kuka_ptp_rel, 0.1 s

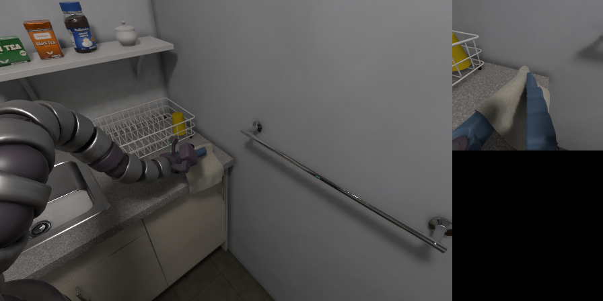R joints -17 20 -28 26 -131 17 1, 707 339 988, 92 24 -30, 31 -92 24, 2. Torso joints 281. Camera 280 -316 1594, 52 60 -61, 76 -65 0

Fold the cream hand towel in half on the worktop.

PTP_REL {A1 -0.14, A2 0.46, A3 0.29, A4 -0.89, A5 1.88, A6 -0.35, A7 -7.73}
GRIP(0.0)
